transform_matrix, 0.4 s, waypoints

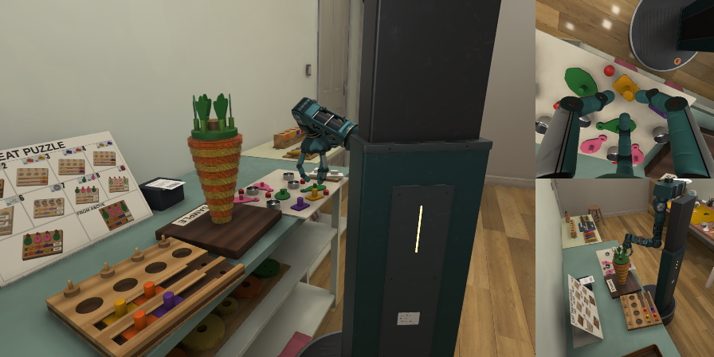R 310 135 839, 0 0 -100, -81 59 -1, 36, tips 0 -26 153, 23 13 152, -23 13 152. Base. Camera -764 286 1185, 95 1 -30, 0 -100 -3
matrix: -0.588 -0.809 0.004 0.310 -0.809 0.588 -0.003 0.135 0.000 -0.005 -1.000 0.839; gripper: 0.036; thumb: 0.000 -0.026 0.153; index: 0.023 0.013 0.152; middle: -0.023 0.013 0.152
base: 0.000 0.000 0.000

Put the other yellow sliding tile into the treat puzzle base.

matrix: -0.616 -0.788 -0.005 0.305 -0.788 0.616 -0.002 0.139 0.005 0.002 -1.000 0.823
